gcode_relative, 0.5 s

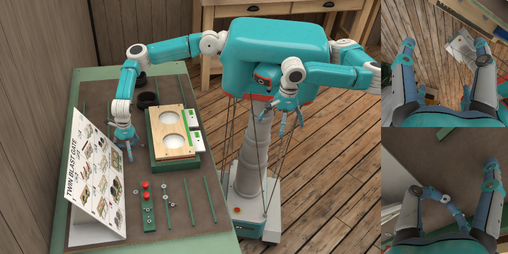R 388 -577 26, 0 0 -100, -48 87 0, 15, tips 0 -14 111, 86 0 116, 0 14 111, -87 0 116. L 419 27 294, 0 0 -100, 0 -100 0, 126, tips 0 73 123, 73 0 123, 0 -73 123, -73 0 123. Base. Camera 1444 -151 1135, -74 -11 -67, -16 99 2

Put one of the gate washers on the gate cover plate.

T1 G91 G1 X9.4 Y62.1 Z69.9 A-0.1 B0.0 C10.2 S0.0
T1 M100 (index) -5.2 0.0 3.0
T1 M100 (ring) 6.3 0.0 3.2
